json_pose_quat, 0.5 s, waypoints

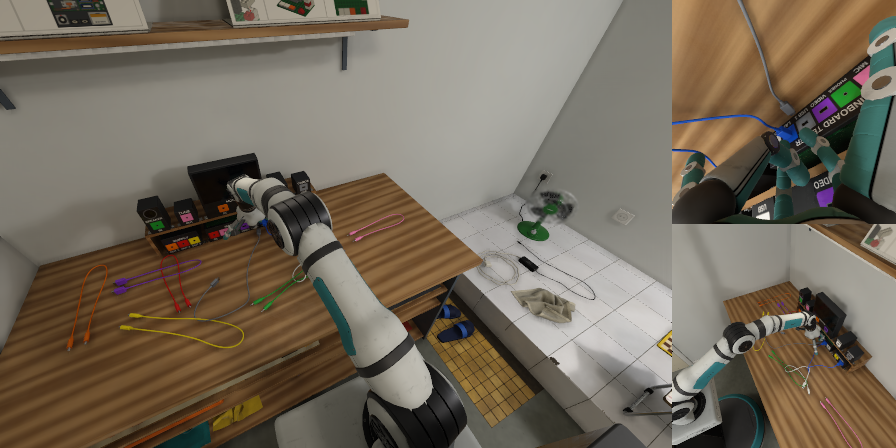R 833 138 75, 34 -4 -94, 93 -15 34, 41, tips 0 28 100, 112 -36 129, 17 23 146, -17 23 146, -110 -36 131. Base. Camera 19 154 783, 67 -30 -68, -41 -91 0
{"arm": {"position": [0.833, 0.138, 0.075], "rotation": [0.128, 0.749, 0.640, 0.115], "gripper": 0.041, "thumb": [0.000, 0.028, 0.100], "index": [0.112, -0.036, 0.129], "middle": [0.017, 0.023, 0.146], "ring": [-0.017, 0.023, 0.146], "little": [-0.110, -0.036, 0.131]}, "base": [0.000, 0.000, 0.000]}

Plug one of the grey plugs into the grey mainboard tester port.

{"arm": {"position": [0.840, 0.138, 0.012], "rotation": [0.135, 0.753, 0.634, 0.112], "index": [0.111, -0.036, 0.129], "ring": [-0.016, 0.025, 0.148], "little": [-0.111, -0.036, 0.129]}}
